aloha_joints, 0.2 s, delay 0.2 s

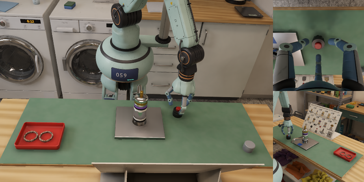R joints -31 30 111 -8 33 -23, 378 237 64, -1 -1 -100, 50 86 -1, 60, tips 0 -38 147, 33 19 146, -33 19 147. Torso joints 280. Base. Camera 1175 -7 764, -79 5 -62, 3 100 5
[-0.540, 0.517, 1.940, -0.133, 0.584, -0.396, 0.42, 0.000, -0.038, 0.147, 0.033, 0.019, 0.146, -0.033, 0.019, 0.147, 0.280, 0.000, 0.000, 0.000]

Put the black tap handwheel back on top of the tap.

[-0.535, 0.582, 1.940, -0.147, 0.518, -0.384, 0.42, 0.000, -0.038, 0.147, 0.033, 0.019, 0.146, -0.033, 0.019, 0.147, 0.280, 0.000, 0.000, 0.000]
